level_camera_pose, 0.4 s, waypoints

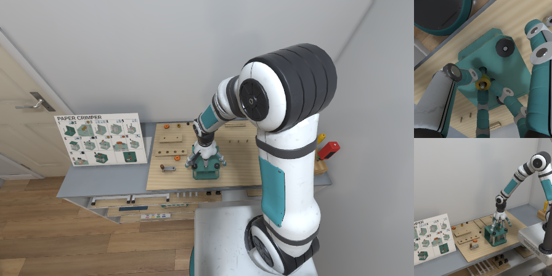R -6 734 412, 1 100 1, -5 -1 100, 19, tips 0 -17 146, 89 -29 145, 11 14 146, -11 14 146, -89 -29 146. Base. Camera 905, 0 81 59, 100 0 0
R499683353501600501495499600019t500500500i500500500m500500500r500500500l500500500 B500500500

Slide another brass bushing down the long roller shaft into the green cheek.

R499686353501600501495499600004t500508496i501500500m496493496r504494497
